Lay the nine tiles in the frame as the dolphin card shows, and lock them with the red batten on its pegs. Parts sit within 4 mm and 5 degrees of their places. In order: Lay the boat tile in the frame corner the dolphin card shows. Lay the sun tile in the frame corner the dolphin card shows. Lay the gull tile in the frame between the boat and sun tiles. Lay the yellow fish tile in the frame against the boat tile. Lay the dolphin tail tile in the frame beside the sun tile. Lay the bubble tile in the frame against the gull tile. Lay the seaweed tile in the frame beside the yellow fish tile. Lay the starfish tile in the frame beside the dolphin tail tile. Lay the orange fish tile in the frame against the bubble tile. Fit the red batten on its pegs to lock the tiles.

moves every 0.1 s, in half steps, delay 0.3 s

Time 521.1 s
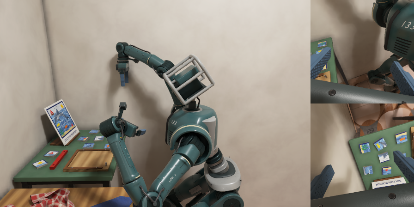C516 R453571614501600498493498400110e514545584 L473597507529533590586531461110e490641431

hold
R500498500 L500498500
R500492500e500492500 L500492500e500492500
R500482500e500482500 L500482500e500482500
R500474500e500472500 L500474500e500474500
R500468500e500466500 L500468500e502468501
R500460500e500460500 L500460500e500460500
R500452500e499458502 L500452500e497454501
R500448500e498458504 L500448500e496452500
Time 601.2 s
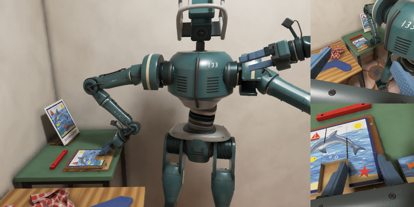C516 R426644541418558501501500600055e420559556 L571524448418533547556531577110e650568449

hold
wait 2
R500488500
R502478501500498500500
R502470505500490500500
R503470512501478498503
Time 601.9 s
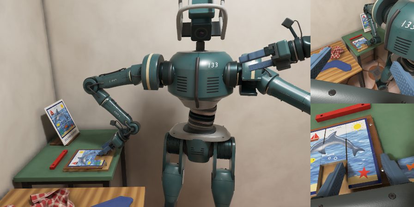C516 R426644541418558501501500600066e420559556 L571524448418533547556531577110e650568449

R504474520499458497500
R506480525499444497500
R508486530501436498500
R510492531502434496500
R511496529502432496500
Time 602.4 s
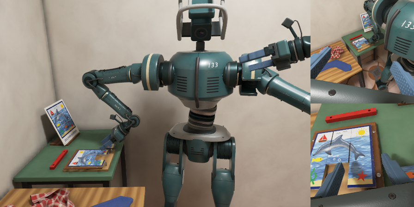C516 R426637544420559487484500599069e419550558 L571524448418533547556531577110e650568449

R511500529502432496500
R511502529503432497500
R512504532503432497500
R511508529503432499500
R511510529503434499500
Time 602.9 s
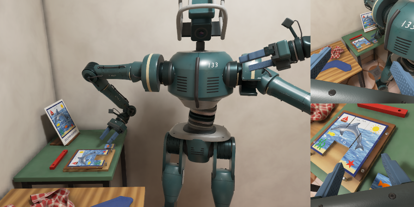C516 R429635553448562441425500566069e419542559 L571524448418533547556531577110e650568449

R510512526503442499500
R509514524503450499500
R506516516503464499500
R503516508502478501500
R501510503500490500500
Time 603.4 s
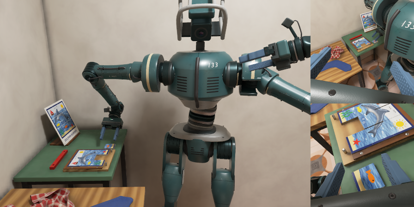C516 R432637561490564424401500513069e419544560 L571524448418533547556531577110e650568449

hold
hold
hold
R500516500
R500532500
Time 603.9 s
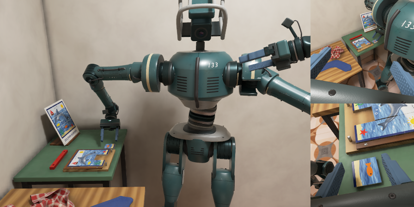C516 R433640563502564424400500498069e420545560 L571524448418533547556531577110e650568449

R501534498
R500526500
R500516500
R500508500
R500504500
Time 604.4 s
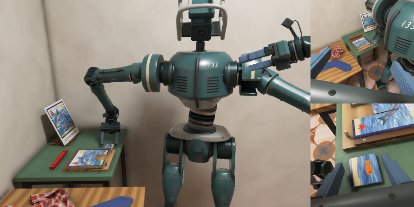C516 R433646563501564423400500499069e420550562 L571524448418533547556531577110e650568449

hold
hold
R500500500500500500477
hold
hold
hold
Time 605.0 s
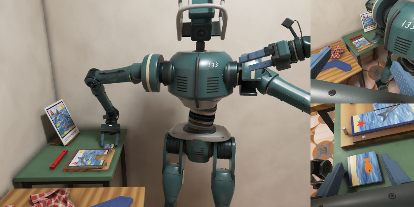C516 R433648562501564424400500499068e421551562 L571524448418533547556531577110e650568449

hold
hold
R501486498
R500470491
R500458471
R499452449
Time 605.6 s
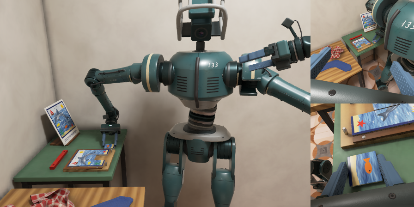C516 R433647562501564423400500499055e421551562 L571524448418533547556531577110e650568449

R500456426500502500500e498424486
R500468408e503428493
R499482399500502500500
R498496401500502500500
R500510412
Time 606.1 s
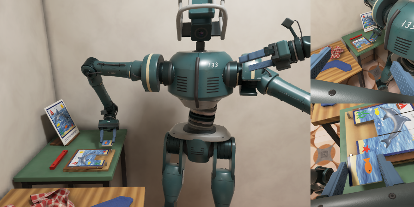C516 R432637549500565424400500500055e419537558 L571524448418533547556531577110e650568449

R500518428498502499500
R499522453
R500522476
R501516494
hold
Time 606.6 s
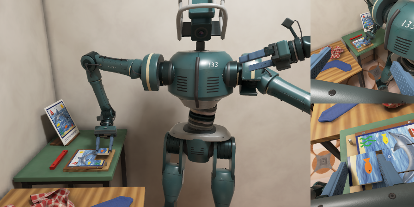C516 R432639525499564423400500501055e420530558 L571524448418533547556531577110e650568449

hold
hold
hold
R498502499513500499500
R498506499527500499500
R501508498522500499500
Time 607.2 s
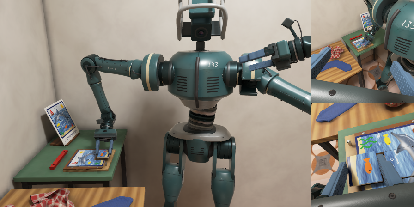C516 R432641525499564423400500501055e419532558 L571524448418533547556531577110e650568449

R502510496
R500508496503500499500
R500506496498500499500
R500506500484500502500
R499508502473500501500
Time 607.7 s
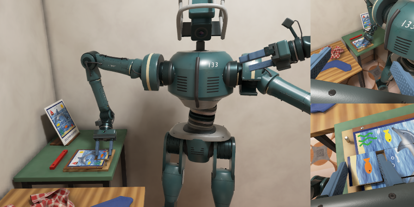C516 R432643524500574433400501501055e420528558 L571524448418533547556531577110e650568449

R501508503480500500500
R501504503492500499510
R501502503498500499507
hold
R500500500
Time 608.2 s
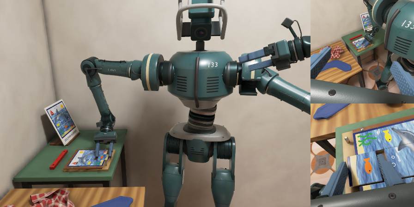C516 R432644524500564423400501501059e419536558 L571524448418533547556531577110e650568449

R500500500501500503500
R499496502502500516500
R497494503502500525500
R492494503500500520500
R489498500
R482500501
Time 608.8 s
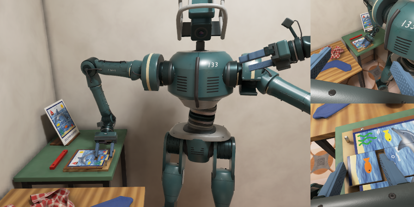C516 R432644525495565424400494501062e419536558 L571524448418533547556531577110e650568449

R476500500
R480500500
R489500500
R498500499
R500500500
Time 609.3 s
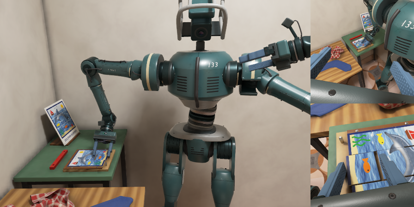C516 R428644525491564424401488501063e419535558 L571524448418533547556531577110e650568449

R502500501
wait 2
R503490499
R503478499
R491470500
R472468503499500497474
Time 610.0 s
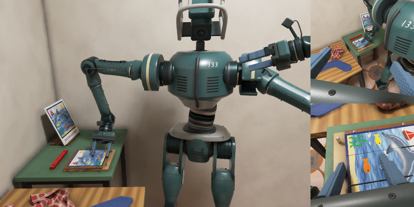C516 R428644525491564424401488501062e419535558 L571524448418533547556531577110e650568449

R443472505498500495500
R421478506498500495500
R409484508498500495500
R403490507496500494500
R403496507496500494500
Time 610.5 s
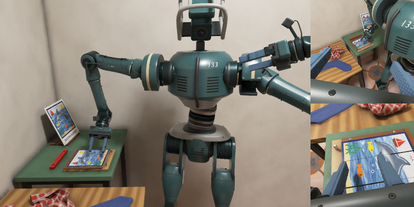C516 R419636526492564423401490502045e420526557 L571524448418533547556531577110e650568449

R403502507496500494500
R403506507498502495500
R405508508498502495500
R415510508498500495500
R427514507498500495500
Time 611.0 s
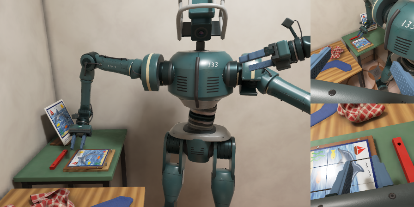C516 R396634527496562421400495501036e419530557 L571524448418533547556531577110e650568449

R448516503
R471514502
R487508501
hold
hold
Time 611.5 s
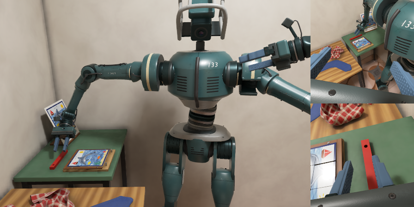C516 R375638529499560420400500501036e419546558 L571524448418533547556531577110e650568449

hold
R500516500
R499532502
R499536502
R500528500
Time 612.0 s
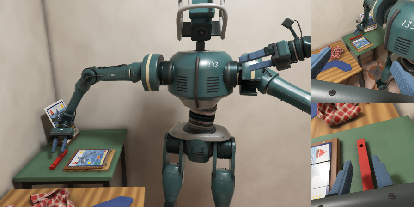C516 R374639529499560420400500502036e419547558 L571524448418533547556531577110e650568449

R501516498
R500508500
hold
hold
R500498500500500500475
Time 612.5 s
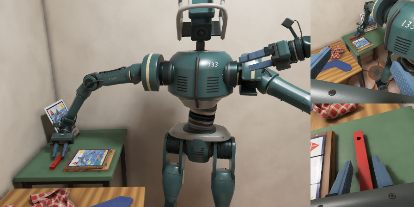C516 R374646529499560420400500502036e420555558 L571524448418533547556531577110e650568449

hold
hold
hold
hold
hold
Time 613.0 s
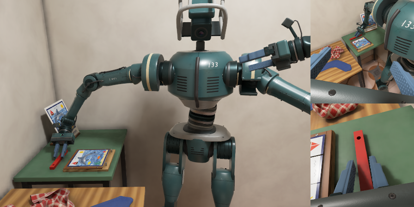C516 R374646529499560420400500502021e420555558 L571524448418533547556531577110e650568449

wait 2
R504488500
R513472499
R536460498
R561458496
R581460495
R597468493
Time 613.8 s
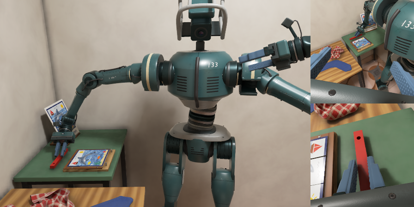C516 R375643529498560420400500502020e419550558 L571524448418533547556531577110e650568449

R606476493
R607482491e508454501
R607488491
R609494492
R608498493
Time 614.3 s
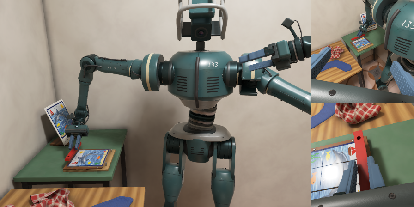C516 R397634528498561421400499502020e419530556 L571524448418533547556531577110e650568449

R606504493
R595510492
R578516493
R552520497
R529522498
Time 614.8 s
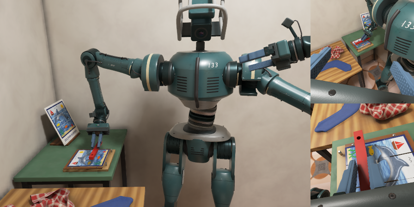C516 R428633525498561420400500502020e420526557 L571524448418533547556531577110e650568449

R512514499
hold
hold
hold
R500502500
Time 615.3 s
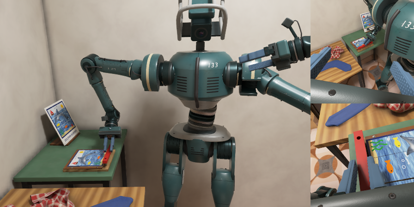C516 R438637525499560420400500502020e419532558 L571524448418533547556531577110e650568449

R500508500
R500514500
R500516500
R500518500
R500520500
R500516500
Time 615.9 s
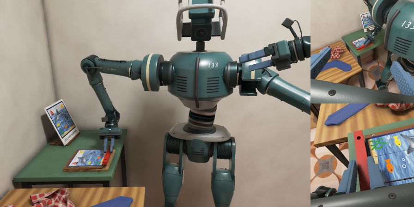C516 R438639525499560420400500501020e419534558 L571524448418533547556531577110e650568449

R500510500499500502516
hold
hold
hold
hold
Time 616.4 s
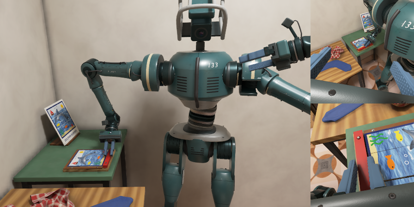C516 R438643524499560420400500501022e419538558 L571524448418533547556531577110e650568449

hold
R500488500
R502478501
R506468505
R512458512
R525446522
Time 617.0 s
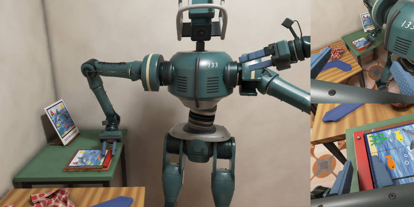C516 R438641524498560420400499501036e419536558 L571524448418533547556531577110e650568449

R538436532500500500526
R546434540
R547436543
R547440543
R544448539
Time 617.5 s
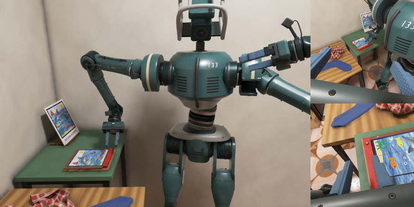C516 R445627530498560420400499502043e420525556 L571524448418533547556531577110e650568449

R536460532
R525472522
R512486512
R505496504
hold
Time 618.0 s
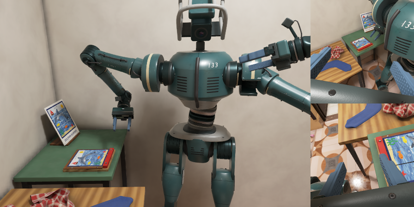C516 R456614540498560420400499502062e421521554 L571524448418533547556531577110e650568449

hold
hold
hold
hold
hold
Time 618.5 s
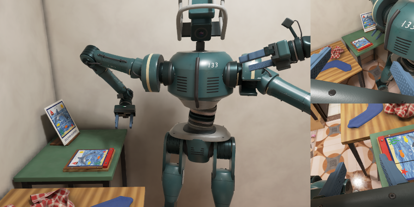C516 R457612541498560420400499502062e421522554 L571524448418533547556531577110e650568449

hold
hold
hold
hold
hold
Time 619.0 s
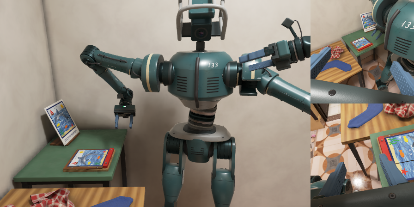C516 R457612541498560420400499502062e421522554 L571524448418533547556531577110e650568449

done
